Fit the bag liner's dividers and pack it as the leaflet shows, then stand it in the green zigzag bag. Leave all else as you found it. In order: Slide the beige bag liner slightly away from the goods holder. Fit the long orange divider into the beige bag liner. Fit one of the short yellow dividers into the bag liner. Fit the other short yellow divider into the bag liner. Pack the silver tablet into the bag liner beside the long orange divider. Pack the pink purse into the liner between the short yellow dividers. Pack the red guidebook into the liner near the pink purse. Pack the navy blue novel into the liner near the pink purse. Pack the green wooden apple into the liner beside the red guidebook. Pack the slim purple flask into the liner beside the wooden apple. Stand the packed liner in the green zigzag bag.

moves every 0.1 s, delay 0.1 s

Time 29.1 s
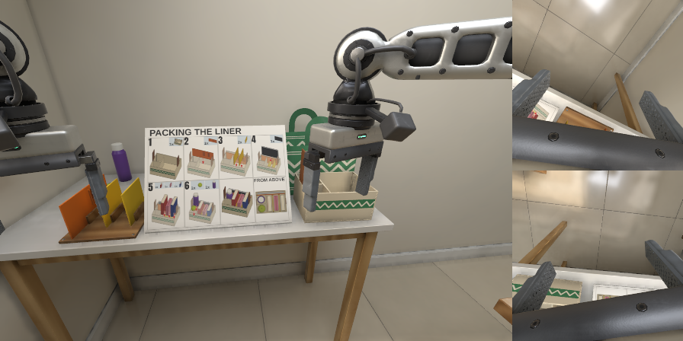C522 R536550334500600500410500457110e597498294 L428550317500600500410500456110e400506251 E474523

hold
E510510
E533535
E563566
E584589
E588593
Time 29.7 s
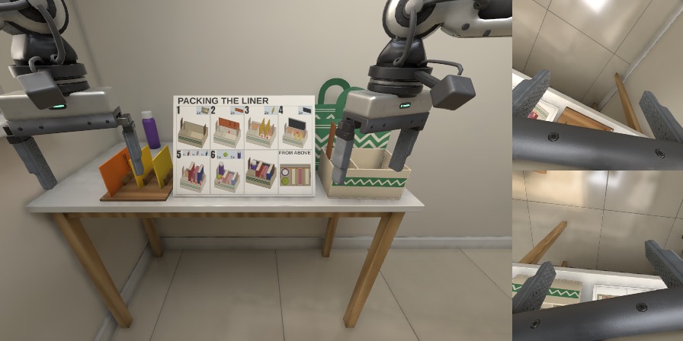C535 R556546325500600500403500476110e608494274 L448545331500600500403500476110e407502272 E486535

E570574
hold
hold
hold
hold
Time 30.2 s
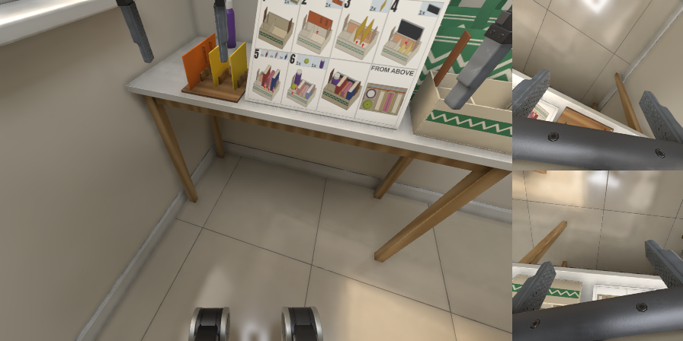C549 R577541310500600500400500500110e615489248 L473541342500600500400500500110e420497295 E500550

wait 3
R500499500 L500499500
R500496500e500496500 L500496500e500496500
R500491500e500490500 L500491500e500490500
R500486500e500485500 L500486500e500485500
R500481500e500482500 L500481500e500482500
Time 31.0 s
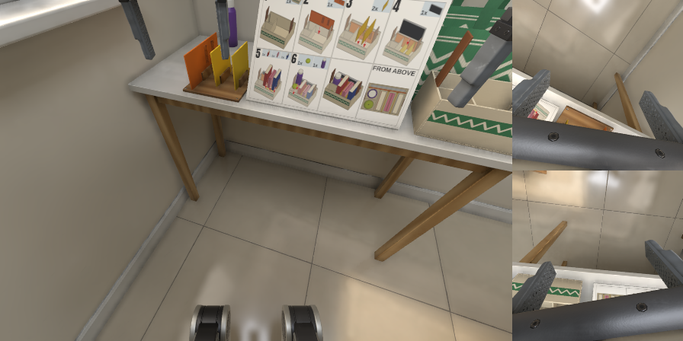C550 R577541310500600500400500500110e615488248 L473540342500600500400500500110e420496295 E500550

R500477500e500479500 L500477500e501479500
R500473500e499477500 L500473500e501477500
R500474500e499477500 L500474500e501477500
R500478500e500478500 L500478500e500478500
R500480500e500478500 L500480500e500479500
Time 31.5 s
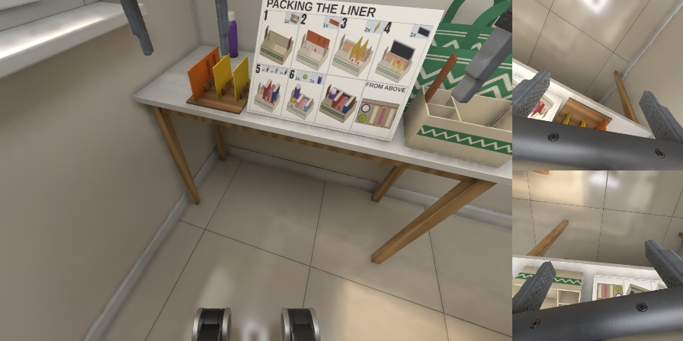C550 R577539310500600500400500500110e615489248 L473539342500600500400500500110e420496295 E500550

R500480500e500479500 L500480500e500479500
R500479500e500479500 L500479500e500479500
R500480500e500479500 L500479500e500479500
R500479500e500479500 L500479500e500479500
R500478500e500479500 L500479500e500479500
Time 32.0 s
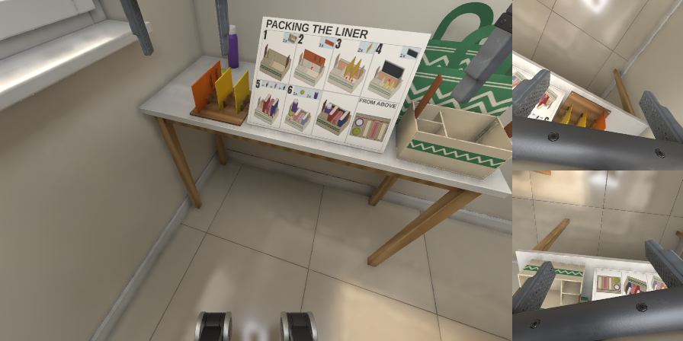C550 R577540310500600500400500500110e615489248 L473539342500600500400500500110e420496295 E500550

R500479500e500479500 L500480500e500479500
R500480500e500479500 L500479500e500479500
R500479500e500479500 L500479500e500479500
R500479500e500479500 L500479500e500479500
R500480500e500479500 L500480500e500479500
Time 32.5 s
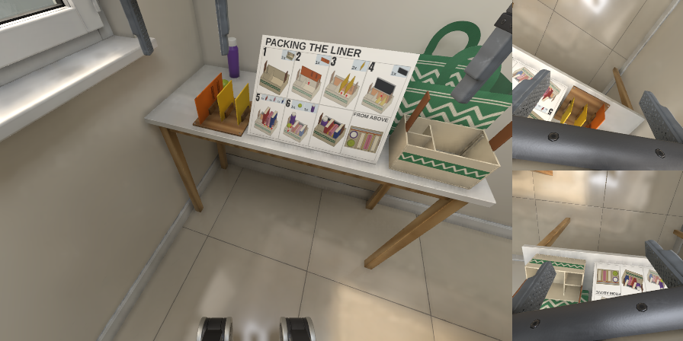C550 R577539310500600500400500500110e614487248 L473539342500600500400500500110e420495295 E500550

R500481500e500480500 L500480500e500480500
R500480500e500480500 L500480500e500480500
R500480500e500480500 L500480500e500480500
R500480500e500480500 L500481500e500480500
R500480500e500480500 L500481500e500480500
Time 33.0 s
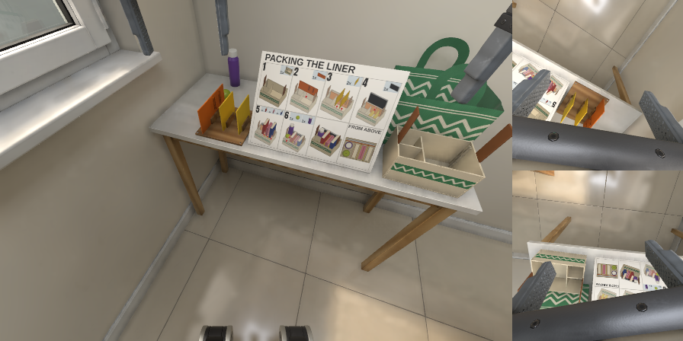C550 R577540310500600500400500500110e614487248 L473539342500600500400500500110e420495295 E500550

R500482500e501480501 L500482500e500481501
R500485500e502481501 L500485500e499481501
R500491500e501487501 L500491500e499487501
L500496500
hold
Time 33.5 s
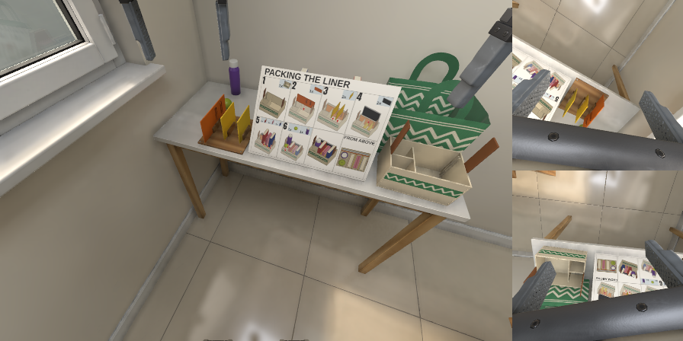C549 R577542310500600500400500500110e615489248 L473541342500600500400500500110e420497296 E500550

R500499500
hold
hold
hold
B505500497
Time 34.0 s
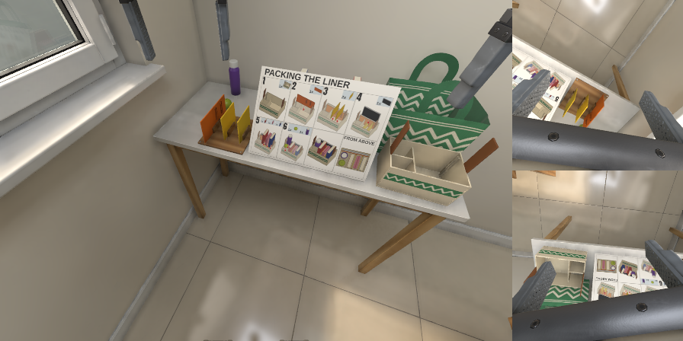C549 R577541310500600500400500500110e615489248 L473541342500600500400500500110e420497295 E500550

B515500490
B528500482
B539499476
B549498470
L501500501 B556498465
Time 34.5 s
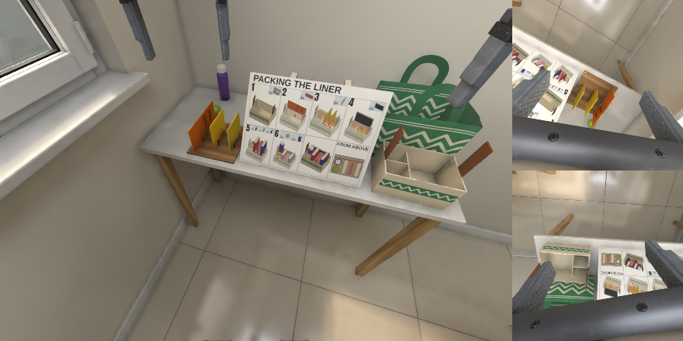C549 R577541310500600500400500500110e615489248 L474540342500600500400500500110e420497296 E500550

B562498461
R501500501 B565498459
B566498458
B565498459
B561497462
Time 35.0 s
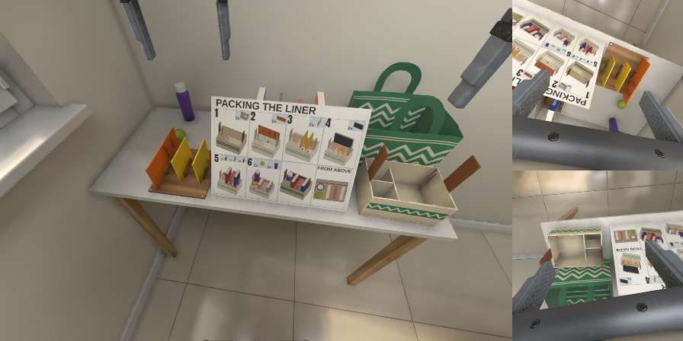C550 R578541310500600500400500500110e615489248 L474540342500600500400500500110e420497295 E500550

B555498465
B548498470
B538499476
B527499483
L499499498 B516500490
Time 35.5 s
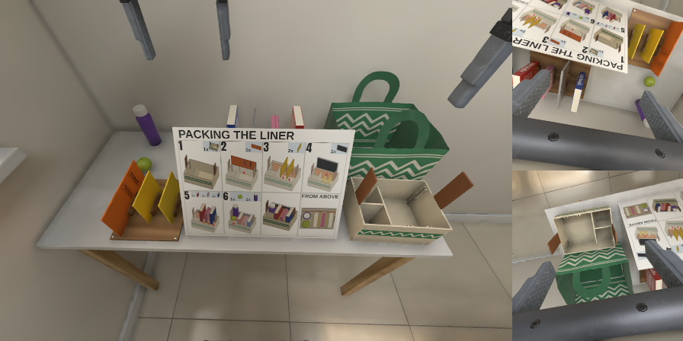C550 R578541310500600500400500500110e615489247 L474541342500600500400500500110e419497294 E500550

R499499498 L499499498
hold
hold
hold
hold
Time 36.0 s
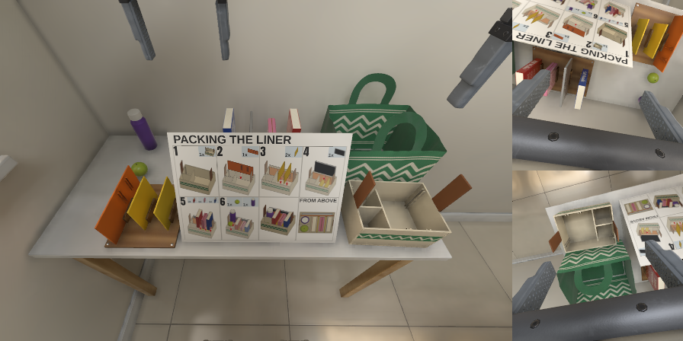C550 R577541310500600500400500500110e615489248 L473541342500600500400500500110e420497295 E500550

hold
hold
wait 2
R501501500500502500500
R503501500500504500500
R505501500500506500500
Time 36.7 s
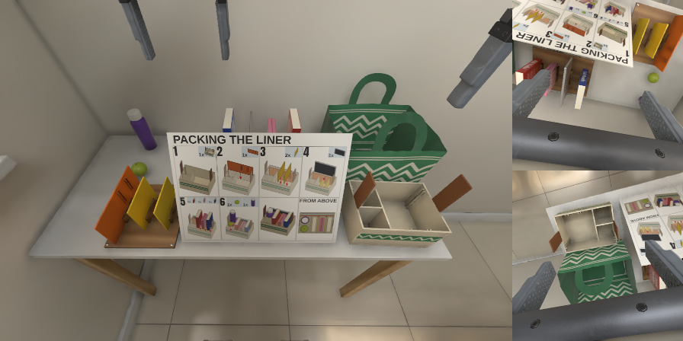C550 R578541310500600500400500503110e615489248 L473541342500600500400500500110e420497295 E500550

R506502500500509499500
R508503499501511499500
R510504499501513499500
R511505499501516500500
R512505499500518500500e506507495
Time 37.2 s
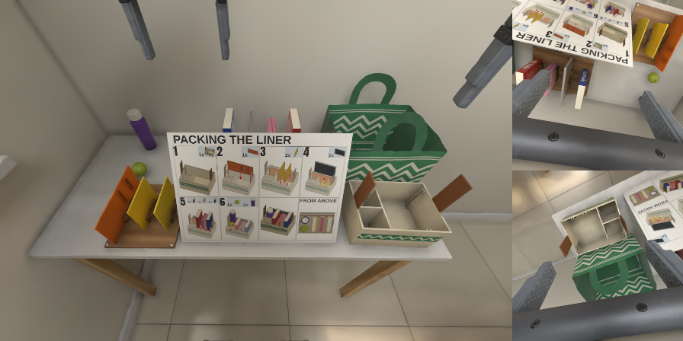C550 R583543310501600501404500529110e616491246 L473541342500600500400500500110e420497295 E500550

R513506498500520499500e506508495
R515507498501522499500
R515508497501524499500
R516509497501525499500
R516510497501527500500e507510494
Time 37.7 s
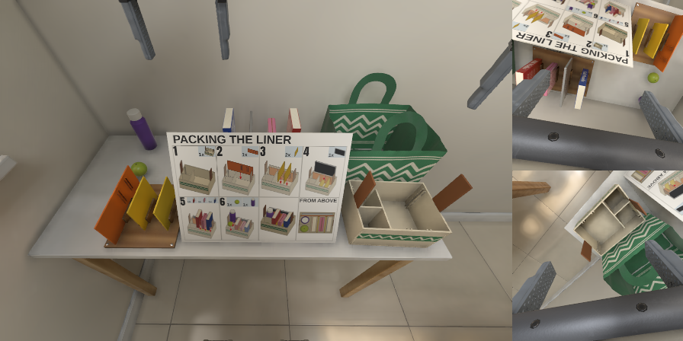C550 R590547308503600502422501563110e619494242 L473540342500600500400500500110e420497295 E500550

R516511497501529500500e508512494
R517513496500530500500e507511494
R516514495500531499500e506511493
R516515495501533499500e506513493
R515516495501534499500e507514493
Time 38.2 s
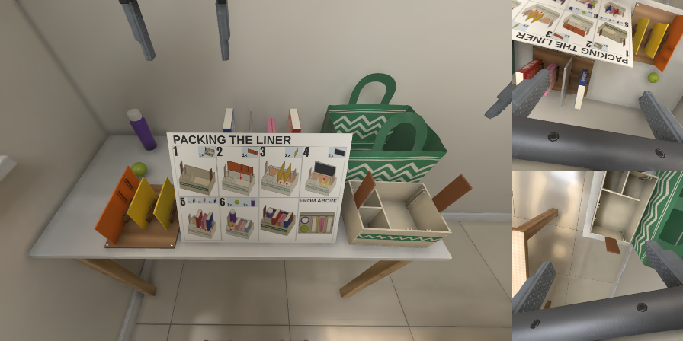C550 R599554306504600501469500595110e623501238 L473540342500600500400500500110e420497295 E500550

R514517495501534500500e507514494
R513518495500535500500e506514495
R512519495500536500500e505514496
R510520495500536499500e506516496
R508521495500536499500e506517497
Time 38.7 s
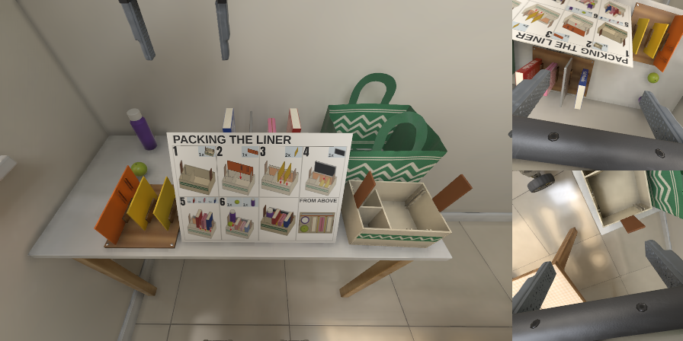C550 R606564303504600499533500594110e627509235 L473541342500600500400500500110e420497295 E500550

R507522495500536499500e505517498
R505523496500536499500e505518498
R503523496501536499500e504518499
R502522497500536498500e504518501
R500522497500535498500e503517503
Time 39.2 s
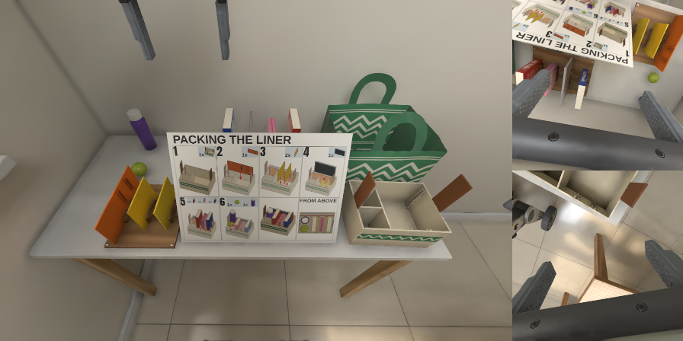C550 R608576301504600497585498553110e629519235 L473540342500600500400500500110e420497295 E500550

R498523498500535498500e503518503
R497522499501534498500e502517504
R495521499501533497500e502517504
R494520500501533497500e502517505
R493520501501532497500e501517506
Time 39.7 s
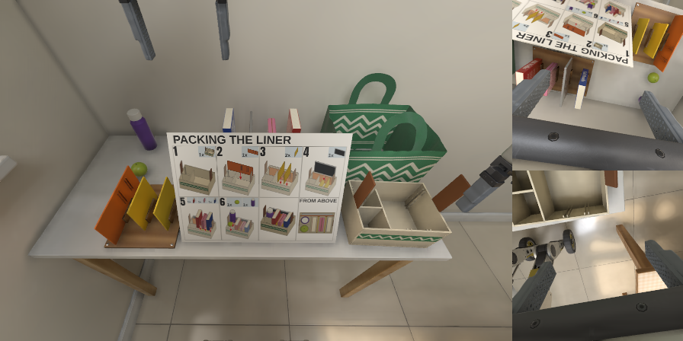C550 R606589301506600494599493487110e630528237 L473540342500600500400500500110e420497295 E500550

R492519501501530497500
R491518501501529497500
R490517502502529497500
R489516503503528497500e499512509
R489515503503526497500e499510510
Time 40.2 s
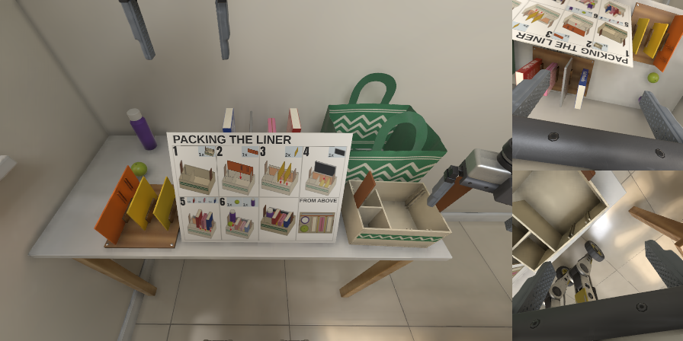C550 R601599302508599494578490439110e630537241 L473541342500600500400500500110e420497295 E500550

R489513503503525497500e498509511
R489512503503524497500e498510510
R490511503503522497500e497509511
R489511503503521497500e498509509
R490509504503520497500e497508511
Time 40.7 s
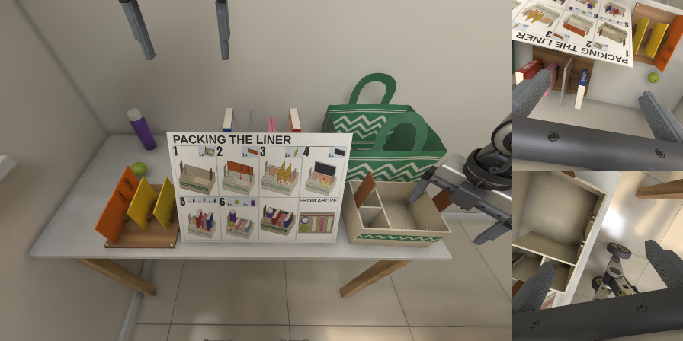C550 R595605303511599495549490413110e629541247 L473540342500600500400500500110e420497295 E500550

R490508504503519497500e499506508
R491508503504517497500e498505508
R492507503504515498500e498505506
R492506503503514498500e499504506
R493505503503513498500e498504507
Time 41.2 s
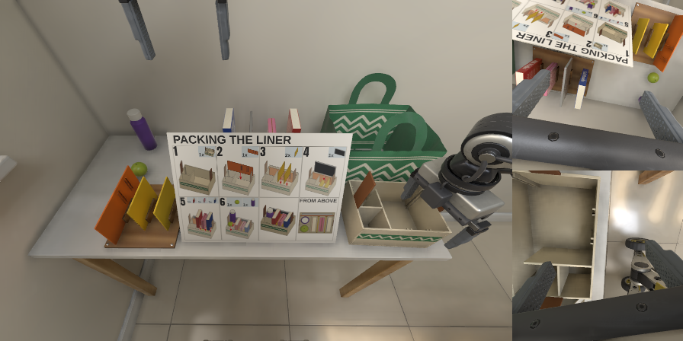C549 R591609305515599497520494402110e628545251 L473540342500600500400500500110e420497295 E500550

R494504503503511498500e498502507
R494504502502510499500
R495503502502508499500
R496502501502507499500
R496502501502505499500
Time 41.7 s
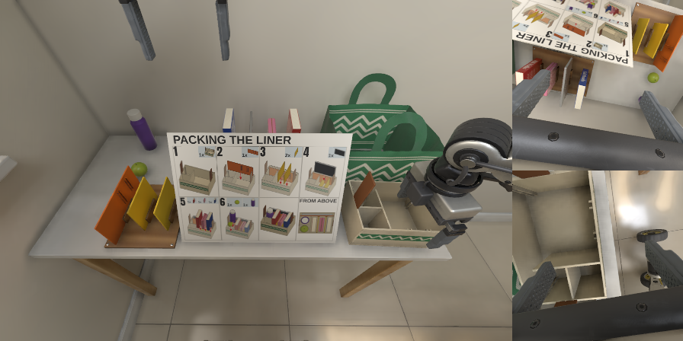C550 R588610306517599499502498400110e627546254 L473541342500600500400500500110e420497295 E500550

R497501501501504500500
R499501500501503500500
hold
R500500500
hold
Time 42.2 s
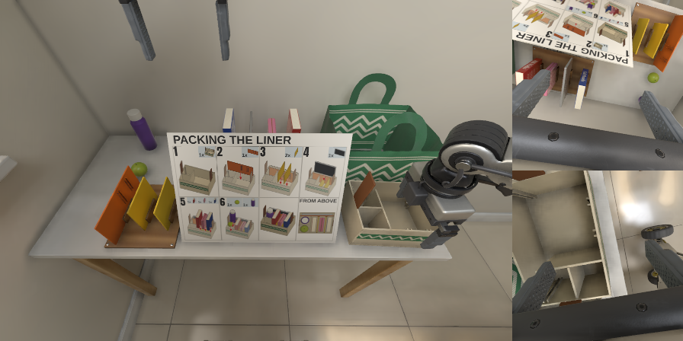C550 R587611306517598500498500400110e627547255 L473541342500600500400500500110e420497295 E500550

hold
R500500500500500500460
R500500500500500500460
R500500500500500500460
R500500500500500500460
R500500500500500500468
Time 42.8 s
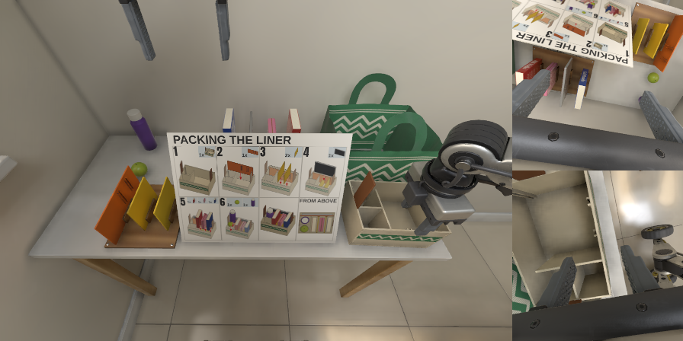C550 R587611306517598500497500400023e627547255 L473541342500600500400500500110e420497295 E500550

hold
hold
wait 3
R499507500
R498519499500502500500
R498528499
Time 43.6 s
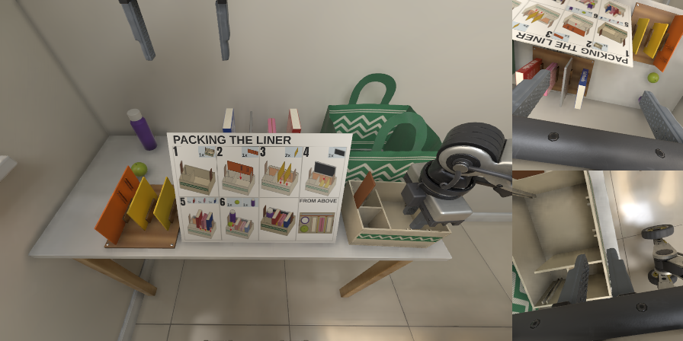C550 R587614306517598500496500400023e626548255 L473541342500600500400500500110e420497295 E500550

R499531499500502500500
R500529499e496508505
R500525499
R500517500
R500508500
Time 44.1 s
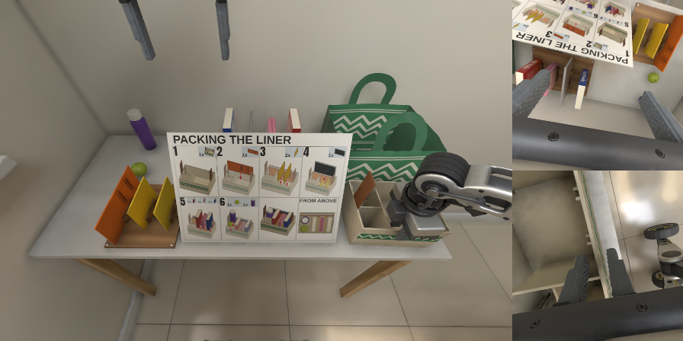C550 R586628306517598499495500400023e625553257 L473541342500600500400500500110e420497295 E500550

hold
hold
R500500500500500500476
hold
hold
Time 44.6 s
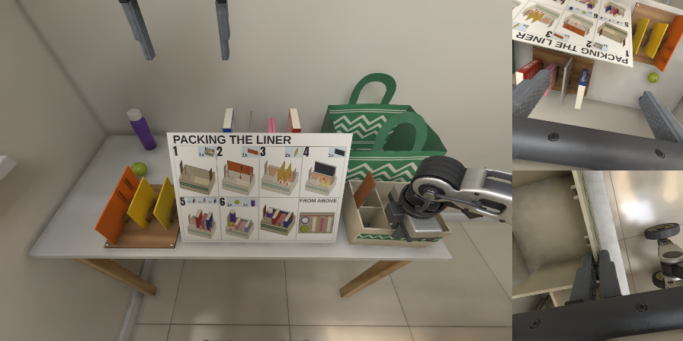C550 R586629306517598499495500400003e625553257 L473540342500600500400500500110e420497295 E500550

hold
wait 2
R500500493
R500500486
R500500483
R500500486
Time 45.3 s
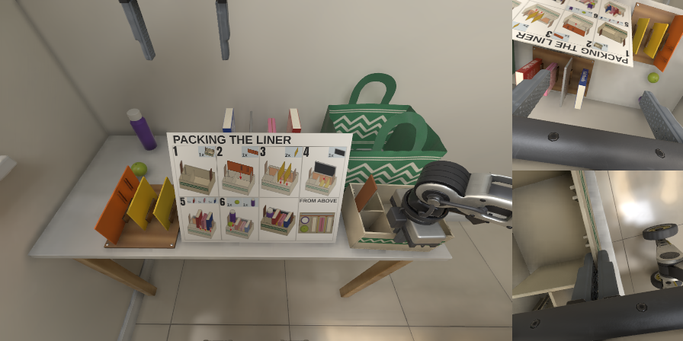C550 R586629301517598499495500400003e626551254 L473540342500600500400500500110e420497295 E500550

R500500492
R500500497500500500511
hold
hold
hold
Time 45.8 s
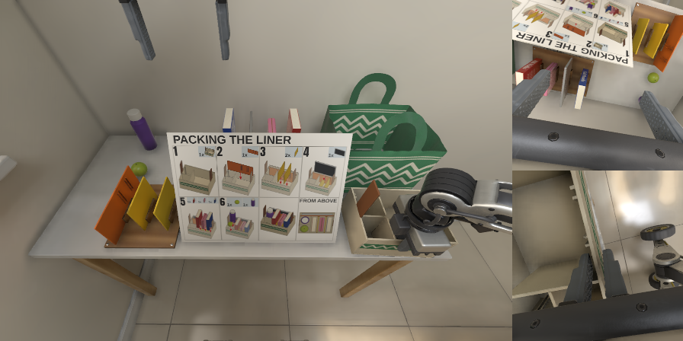C550 R586629299517598499495500400014e626551253 L473541342500600500400500500110e420497295 E500550

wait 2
R500485500 L494506499499492500460
R500469500 L488512499498483500460
R500459500 L482517498498476499460
R500455500 L479519498498472499474
R500454500 L478521498497470499500
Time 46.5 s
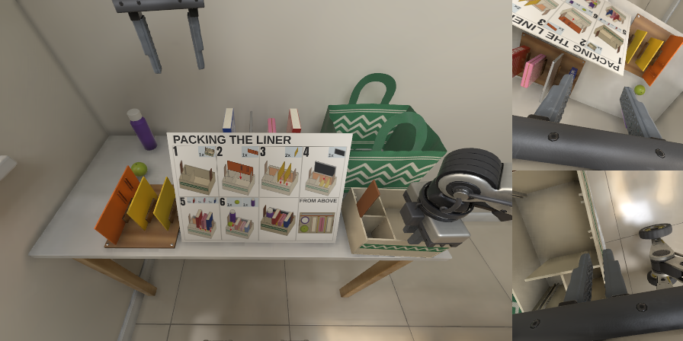C550 R586613299517598500495500400014e628545251 L467547341501600497405500468044e413499294 E500550

R500454500 L479521498497470499500e482506493
R500454500 L479522498497470498500e482505491
R500454500 L479521498498470498500
R500459500 L479521498498471498500
R500467500 L479520498498471498500
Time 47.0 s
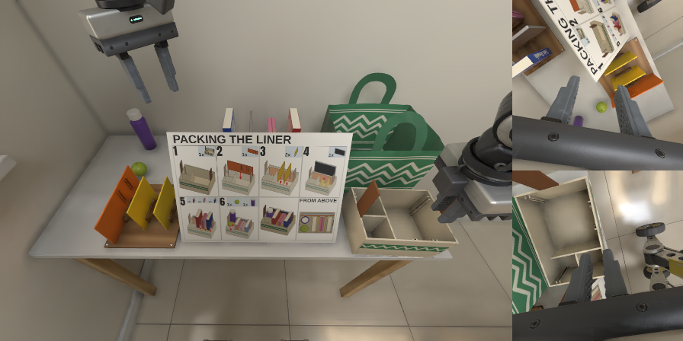C550 R586588299517598500495500400014e629539250 L455558341507600495436500423044e403503290 E500550

R500482500 L479521499498470497500
L478521499499470497500
R500500500 L478521499499470497500
L479521499499470497500e483507486
L479521499499470497500
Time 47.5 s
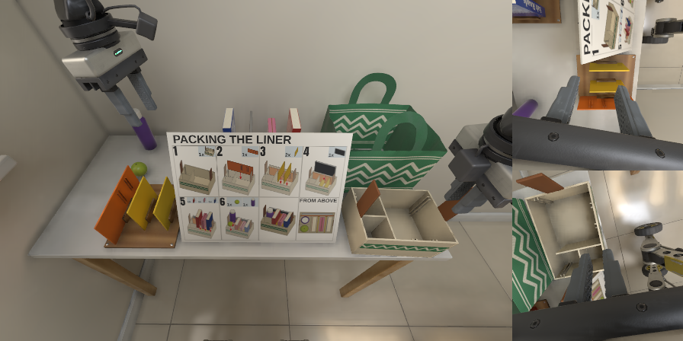C550 R586583299517598499495500400014e629538250 L444570340515599498487500401044e393508283 E500550

L479520500500470498500
L479520500501470498500
L479520500501471497500
L478521499501471497500e483515483
L478521500501470497500e485517485
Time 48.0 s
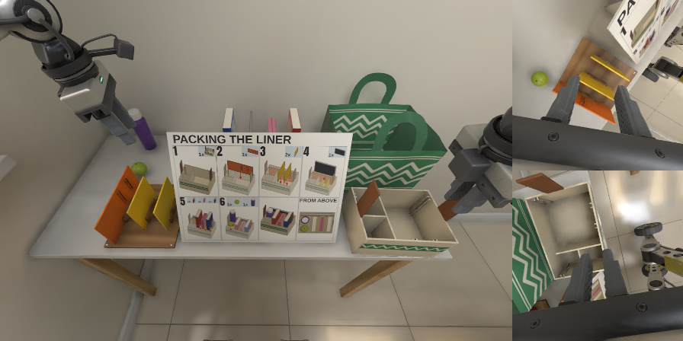C550 R586584299517599499495500400014e629538250 L432581340518598508541500409044e384515275 E500550

L478521500502470497500
L477521500502470498500e487515483
R500500500 L477520500502470498500e489515485
L477520500502470498500
L477521501503470499500
